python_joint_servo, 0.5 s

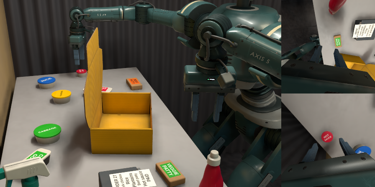R joints 87 78 -86 65 -91 90 -163, 425 -613 82, 0 0 -100, 50 87 0, 71. L joints 97 72 -74 124 108 -106 -61, 339 287 202, -2 -6 -100, 90 -44 1, 40. Torso joints 275. Base. Camera 768 888 577, -36 -84 -40, -92 40 0
right.servo_j([1.513, 1.354, -1.501, 1.133, -1.587, 1.577, -2.839])
right.gripper.move(0.071)
left.servo_j([1.698, 1.257, -1.284, 2.156, 1.892, -1.849, -1.061])
left.gripper.move(0.040)
torso.move(0.275)
base.move(0.000, 0.000, 0.000)

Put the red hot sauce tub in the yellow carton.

right.servo_j([1.371, 1.349, -1.536, 1.125, -1.542, 1.398, -2.844])
right.gripper.move(0.064)
left.servo_j([1.698, 1.257, -1.284, 2.156, 1.892, -1.849, -1.060])
